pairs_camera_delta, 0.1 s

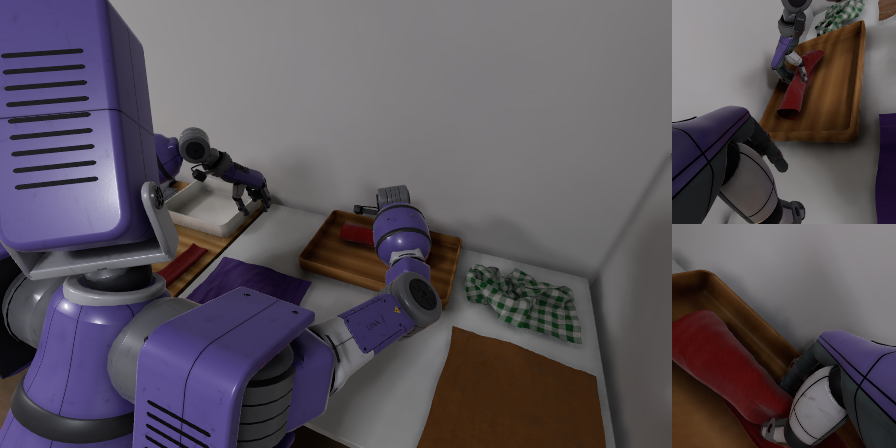R 140 42 1012, 1 81 59, 19 -58 79, 14, tips 18 25 125, 21 57 125, 4 51 128, -13 49 122. L -215 -39 937, 3 79 61, -96 19 -20, 21, tips 15 -21 124, 15 -72 125, 6 -44 74, -10 -40 66. Base. Camera 1468, -3 -79 -61

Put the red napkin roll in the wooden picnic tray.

R: position x=+2 y=-3 z=+4 rotation rx=+1.4 ry=+0.3 rz=-0.5 grip=-14 thumb thumb_x=-2 thumb_y=+18 thumb_z=-4 index index_x=-1 index_y=-7 index_z=-3 middle middle_x=+1 middle_y=-9 middle_z=-4 ring ring_x=+0 ring_y=-1 ring_z=+0 | L: position x=+0 y=+0 z=+0 grip=-1 thumb thumb_x=+0 thumb_y=+0 thumb_z=+0 index index_x=+0 index_y=+0 index_z=+0 middle middle_x=+0 middle_y=+0 middle_z=+0 ring ring_x=+0 ring_y=+0 ring_z=+0 | base forward=+0 left=+0 turn_left=+0.0
